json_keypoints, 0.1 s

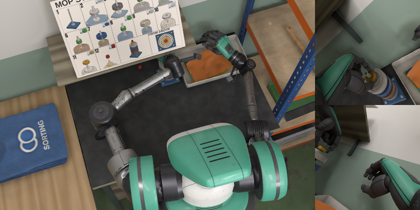R 710 -119 134, 62 71 -34, 27 21 94, 20, tips 15 29 124, 21 64 125, 4 65 125, -12 64 122, -28 67 109. L 629 58 170, 22 4 -98, -95 -24 -22, 16, tips 13 -25 125, 22 -66 125, 7 -44 69, -10 -41 63, -22 -41 56. Base. Camera -278 143 1709, 41 -1 -91, -12 -99 -4
{"right": {"points": [636.0, -204.5, 174.8, 704.4, -123.3, 115.4, 715.3, -114.8, 153.1], "thumb": [14.9, 29.2, 124.4], "index": [21.2, 64.1, 125.3], "middle": [4.1, 64.6, 125.1], "ring": [-12.2, 64.3, 121.6], "little": [-27.7, 67.2, 109.2]}, "left": {"points": [603.0, 52.7, 287.2, 612.0, 53.3, 166.2, 645.6, 61.8, 174.0], "thumb": [12.9, -24.7, 124.6], "index": [22.1, -66.1, 125.5], "middle": [6.6, -44.4, 69.4], "ring": [-9.9, -41.1, 62.8], "little": [-21.7, -40.7, 56.2]}, "base": [0.0, 0.0, 0.000]}

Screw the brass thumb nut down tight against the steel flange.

{"right": {"points": [636.4, -204.3, 174.5, 704.9, -123.1, 115.1, 715.8, -114.6, 152.9], "thumb": [14.9, 29.1, 124.8], "index": [21.3, 64.3, 125.3], "middle": [4.1, 64.7, 125.1], "ring": [-12.2, 64.5, 121.7], "little": [-27.7, 67.1, 109.2]}, "left": {"points": [603.2, 52.7, 286.3, 619.4, 55.2, 167.0, 638.9, 60.0, 171.5], "thumb": [4.9, -40.7, 122.6], "index": [25.1, -52.1, 122.5], "middle": [6.5, -44.5, 68.9], "ring": [-9.9, -41.1, 63.0], "little": [-20.9, -40.8, 55.4]}, "base": [-0.1, -0.3, 0.000]}
